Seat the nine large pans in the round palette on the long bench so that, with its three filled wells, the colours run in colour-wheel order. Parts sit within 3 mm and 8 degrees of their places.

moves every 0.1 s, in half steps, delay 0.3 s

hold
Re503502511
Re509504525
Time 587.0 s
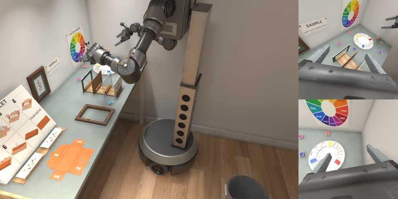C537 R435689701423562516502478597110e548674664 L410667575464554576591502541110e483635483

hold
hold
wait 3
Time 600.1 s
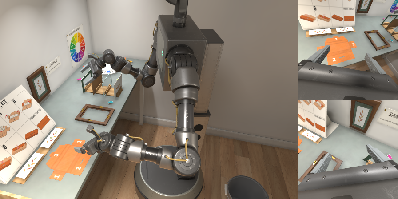C537 R403688550424562480459478589110e503702577 L436699425434554552563502577110e541665375

R500502500 L500514500e500514500
hold
hold
hold
hold
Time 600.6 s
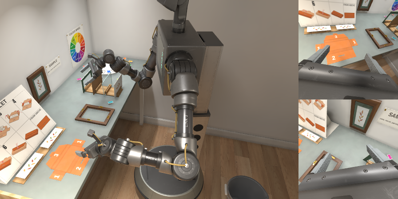C537 R403689550424562481459478588110e499707579 L436704425434554552563502577110e541671375

hold
R500498500502498501500
R497494501507496504500
R493486501513492509500
R487478502520486513500
R485470503527480517500
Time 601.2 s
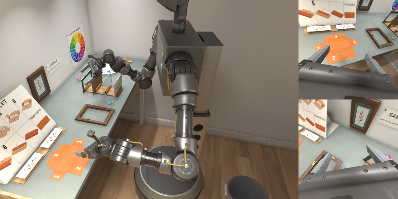C537 R402688550424562480458477588110e499707578 L435705425434554552563502577110e541671375

R481462501536476522500e476490530
R480456498544472529500e469486549
R479450500553468532500
R479446500560464535500 L501500503
R480442498568462538500
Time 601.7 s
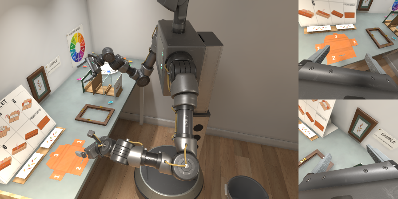C537 R399681550418554482451450572110e495705584 L436705425434554552563502577110e541671375

R484440491574460540500e466472554
R487440491583458544500e464466562
R491444491590458545500e466460566
R494448494596458546500e464450578
R498454495604458548500
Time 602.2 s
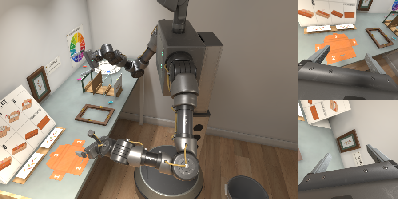C537 R394666550409537480461409511110e484699601 L436705426434554552563502577110e541671375

R504462497608458548500
R506472501613458548500e475428591
R510484508615460547500e480420594
R511496517618460547500e489414594
R514506528619462545500e499410593
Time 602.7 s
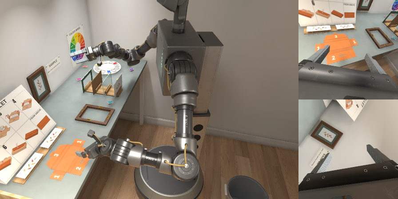C537 R393654549406521471509435424110e476685620 L436705426434554552563502577110e542671375

R515514540620462543500e507406591
R517522553619464540500e517406589
R519530565617464537500e527404583
R521534578614464533500e537406578 L500500500
R526538590612464529500e547410572
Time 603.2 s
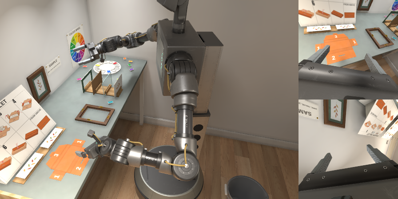C537 R397655557411523460546552428110e475659648 L436705426434554552563502577110e541671375

R530540599606464524500e556416565
R535540606601464519500e564422558
R541540612597464515500e570426552
R548538613590464511500e577434547
R553536611581466506500e579444539
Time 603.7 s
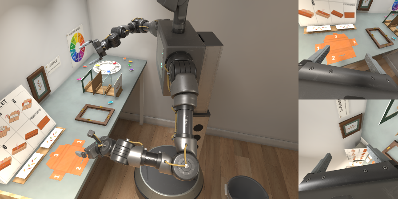C537 R404665580417541463536591520110e489637666 L436705426434554552563502577110e541672375

R557534609574468502500e578448532
R561534604567468498500e577454526
R563530596560468494500
R566528587554470493500
R567526578548472492500
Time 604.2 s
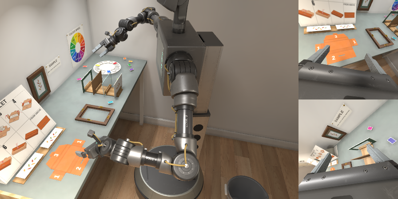C537 R417673606423559475518558580110e505624674 L436705426434554552563502577110e541672375

R565524568539474492500
R561522559533476491500e562486507
R555520549527480492500e555494503
R550518539523482492500e546496500
R544516531517484494500e540498502
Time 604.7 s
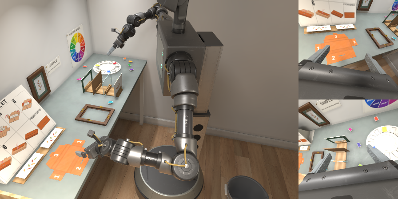C537 R434680627433573485497518598110e525616678 L436705426434554552563502577110e541672375

R537512525515486494500e535500499
R527510517509490496500
R519508511506494497500
hold
hold
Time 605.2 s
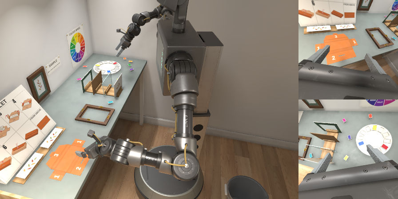C537 R446684635440579488483502598110e537615678 L436705426434554552563502577110e541671375

R500500500
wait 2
R486508497500500500488
R467518493500500500477
R447530489
R433538486500500500471
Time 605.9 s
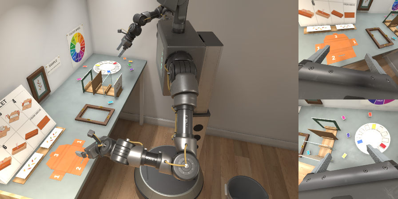C537 R448685636441580489481500598110e539615678 L436705426434554552563502577110e541671375

R422548484
R418552483500500500488
R421558482
R425562484500500500489
R430570487
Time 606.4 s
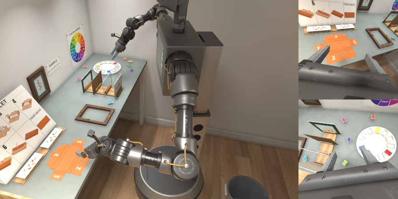C537 R434693634441580489481500598075e522618678 L436705426434554552563502577110e541671375

R436574488500500500488
R448580490
R461580492e447532476
R478570495
R489552499
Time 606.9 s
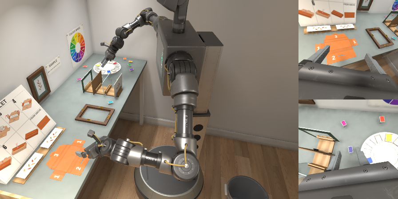C537 R414710630441580488481500598040e501627673 L436705426434554552563502577110e541671375

R500536500
R502520501
hold
hold
hold
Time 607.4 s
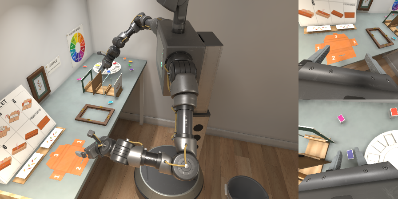C537 R409726629441580488481500598040e491634668 L435705426434554552563502577110e541672375

R499512502
R498526504501502503500
R498532504
R499530502500500500494
R500522500
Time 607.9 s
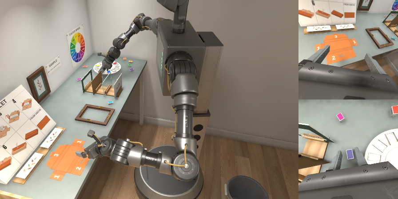C537 R409729629441580488481500598040e491635667 L436705426434554552563502577110e541672375

R500512500500500500500
hold
R502502501
hold
R500500500500500500484
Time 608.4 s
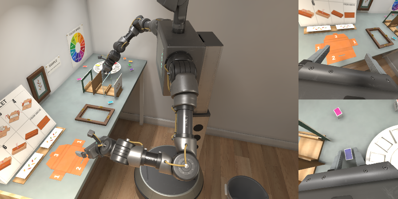C537 R408735629441580489481500598034e489639666 L436705426434554552563502577110e541672375

hold
hold
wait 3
R502484501500502500504
R502466501500504500500
R504456505500514500500
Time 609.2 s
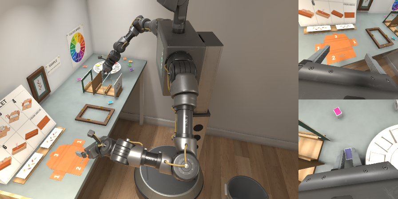C537 R408735629441580489481500598021e489639666 L436705426434554552563502577110e541672375

R509454509500524500500
R517456519500532500500
R523460529500534500500
R530470537500536500500
R534482542500536500500
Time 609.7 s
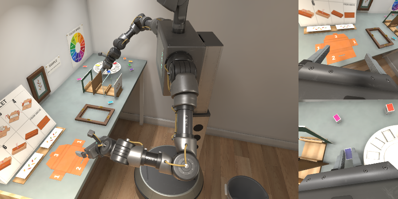C537 R409727630440580495491500600021e492635668 L436705426434554552563502577110e541672375

R536490543500536500500
R538494544500536500500
R538498546500536500500
R537502545501536498500
R538504544501534498500
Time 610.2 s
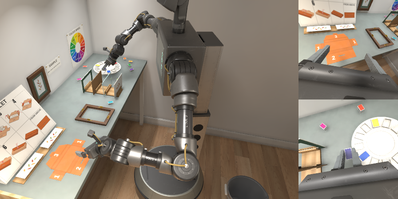C537 R417720639441579513522500597021e497631671 L436705426434554552563502577110e541672375

R536506543500534500500
R536510543500534500500
R532516538500532500500
R523524529501526498500
R515528518501518498500
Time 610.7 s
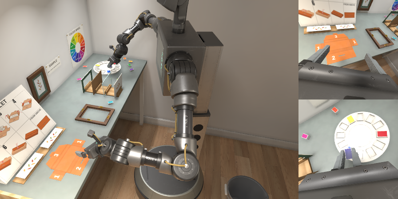C537 R427720651448580531552500586021e500630672 L436705426434554552563502577110e541672375

R507522508
R501514503
R500508500
hold
hold
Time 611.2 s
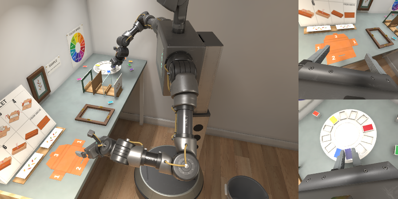C537 R432726657455580541567500574021e498633671 L435705426434554552563502577110e541672375

hold
R500506500500502500500e492498498
R502512501
R500516500
R500516500
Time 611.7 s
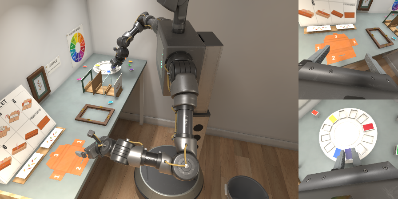C537 R432727657455580541567500574021e498633671 L436705426434554552563502577110e541672375

R500514500
R500512500
R501508498
R500504500498500499510
hold
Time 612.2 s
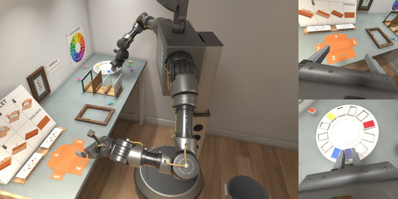C537 R433731657456580541568500573021e496634670 L436705426434554552563502577110e541671375

R500502500500500500500
hold
hold
hold
hold
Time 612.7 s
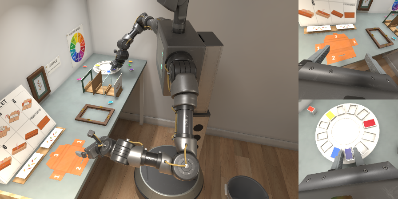C537 R432732657456580541568500573031e496635670 L436705426434554552563502577110e541672375

hold
R502484501
R505466503
R522452505500502500500
R545448509498502499507
R569460515498504499500
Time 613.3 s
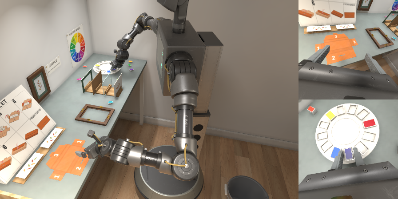C537 R433731657456580541568500573031e496634670 L435705426434554552563502577110e541672375

R585476519500504500514
R593492522501504498500
R595500522499504497507
R591510521498504499500
R583518518498504499500
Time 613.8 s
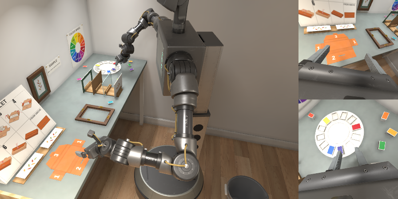C537 R446720660457580541570500572045e508627675 L436705426434554552563502577110e541672375

R561526513
R536530509500502500500
R516526504
R504518502
hold
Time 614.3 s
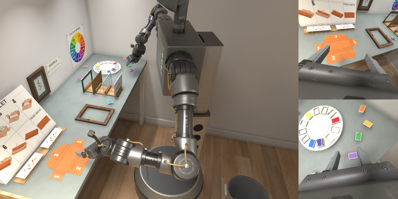C537 R469724665459581542572500569052e523620678 L436705426434554552563502577110e541671375

hold
hold
R499512497
R497526496
R498532499
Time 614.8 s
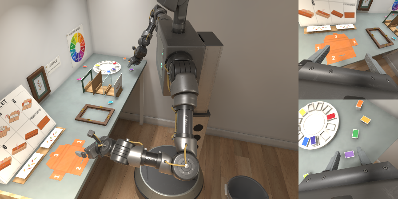C537 R470727665459581543572500569052e523621678 L436705426434554552563502577110e541671375

R500530500500500500494
R500522500
R501512498
R500504500
hold
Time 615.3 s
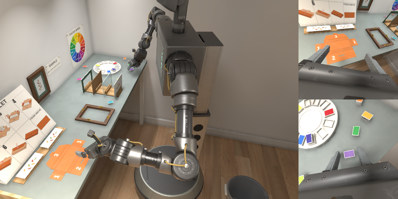C537 R469733665459581543572500569052e519625677 L435705426434554552563502577110e541671375

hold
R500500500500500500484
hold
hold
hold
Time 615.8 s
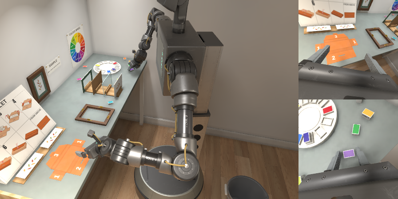C537 R469735665459581543572500569040e518626677 L436705426434554552563502577110e541671375

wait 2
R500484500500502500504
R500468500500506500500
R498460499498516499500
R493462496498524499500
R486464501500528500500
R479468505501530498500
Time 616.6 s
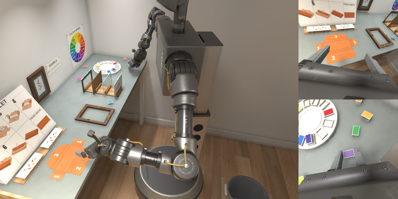C537 R469732665460581543574500568034e519624677 L436705426434554552563502577110e541671375

R471470507501532498500
R462472507503536499500e404528470
R458480506503538499500e398514465
R456488505503536499500e398490462
R456492505503534499500e407478462
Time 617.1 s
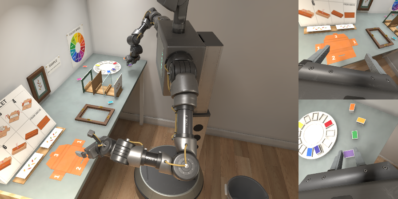C537 R465723665471582550587501549033e510627675 L436705426434554552563502577110e541672375

R453494506503534499500e413476459
R453498506501536498500e425486459
R451502505500536500500e432488458
R451506503500536500500e433486456
R451510503500536500500e432490449
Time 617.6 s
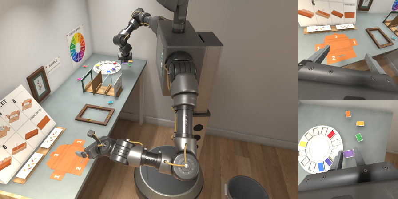C537 R454719666489581558598500519033e486626666 L435705426434554552563502577110e541671375

R457514504500534500500
R470520502500526500500
R481526501500518500500
R491522500500510500500
R497516501
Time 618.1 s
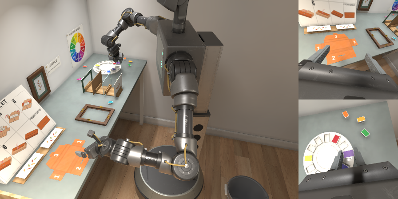C537 R442721668508581558599500487033e469624655 L435705425434554552563502577110e541671375

hold
hold
R501500498
hold
hold
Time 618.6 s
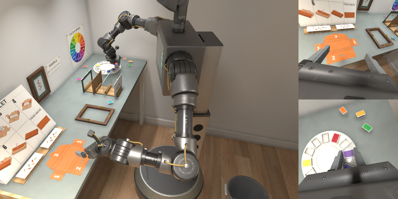C537 R439726668513581557598500478033e465628651 L436705426434554552563502577110e541671375

R500506500
R498512499501500503500
R498516499
R500516500
R500514500
R500512500
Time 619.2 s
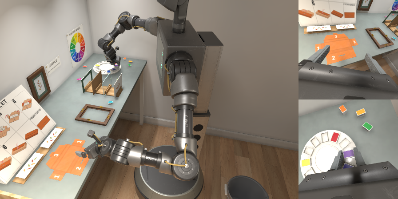C537 R439728668512581557598501478033e465628650 L436705426434554552563502577110e541671375

hold
R500504500500500500511
hold
hold
hold
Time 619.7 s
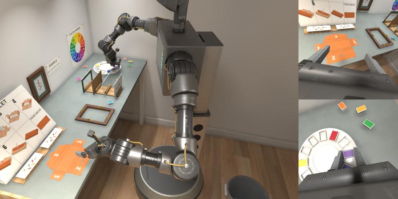C537 R439731668512581558598501478033e464630650 L436705426434554552563502577110e541671375

hold
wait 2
R500480500
R501458498
R501434489498496499500e507456513
R501420478498490499508e501434507
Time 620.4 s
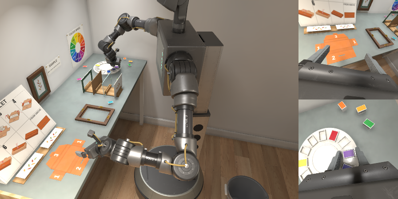C537 R439731668512581558598501478044e464631649 L436705426434554552563502577110e541671375

R502414455498488499500e491424495 Le500502500
R503418436500488500500e479422477
R502430417500488500500e466426458
R504444406498488499500e457434442
R506460398499488497500e448440424
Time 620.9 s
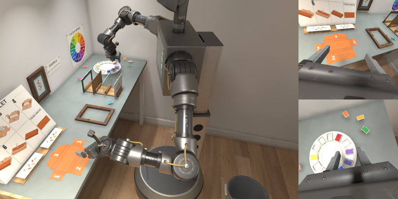C537 R439715663509582557599501484052e465618652 L436705426434554552563502577110e541672375

R504468393499488497500e443442405
R505478391498488499500e447458402
R504484388498488499500e449466397
R504492388498488499500e454474393
R504494388498488499500e460482389
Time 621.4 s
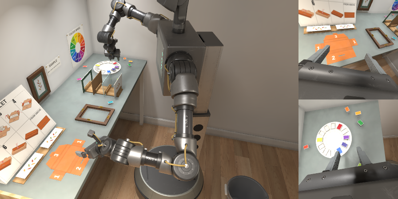C537 R440701639502582557600500495052e454601636 L436705426434554552563502577110e541672375

R504498388498488499500
R505498387498488499500e474490390
R506500389496488498500e483484381
R504500388498486499500e488488384
R503500390498488499500e494496399
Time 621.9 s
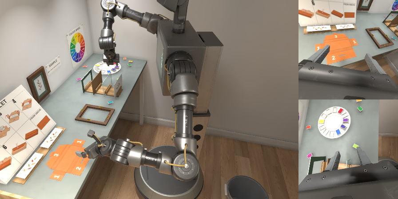C537 R440698610496582556600501507052e443595608 L436705426434554552563502577110e541672375

R504500388498488499500e500498400
R505500391498488499500e512488388
R505502391498486499500e518488389
R503504390498486499500e520496401
R504514393498488499500e519516412
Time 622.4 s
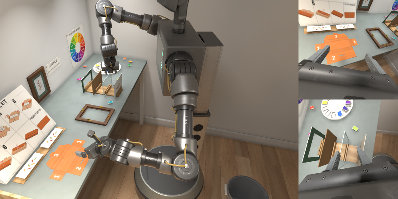C537 R441698581490583554598500518052e440593579 L436705425434554552563502577110e541672375

R503546420498488499500e510544428
R503580449497486501500e498578453
R500600475497488501500
R500598488498488499500
R500582496498490499500
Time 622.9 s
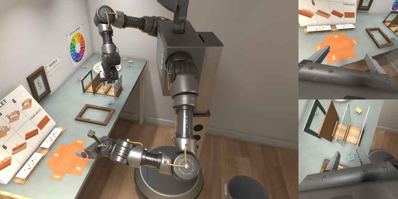C537 R442702554485584552596499529052e444596554 L436705425434554552563502577110e541672375

R501562498497494501500e495562502
R502538501e494546511
R501522503e495532513
hold
R500502500
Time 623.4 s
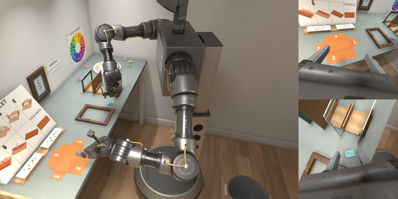C537 R442724550481585549593499538052e443617549 L435705425434554552563502577110e541672375

hold
hold
hold
hold
hold
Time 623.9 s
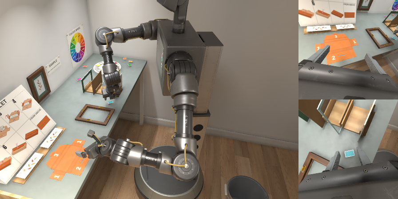C537 R442727550480585549593500538052e442621550 L436705426434554552563502577110e541672375

R501500503
hold
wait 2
R500512500500498500500
R500524500
R500532500
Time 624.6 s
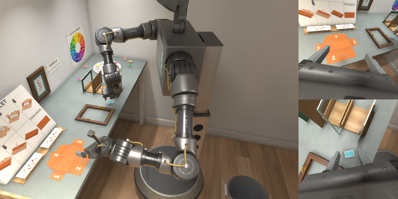C537 R442727550480585549593500538052e442621551 L436705426434554552563502577110e541672375

R500528500500500500494
R500522500
R500512500
hold
hold
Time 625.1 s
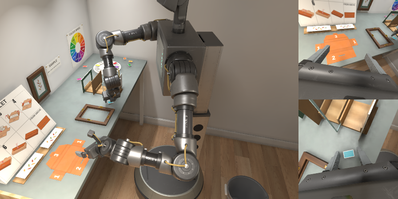C537 R442733550480585549592500538049e443626550 L436705426434554552563502577110e541672375

R500500500500500500484
hold
hold
hold
hold
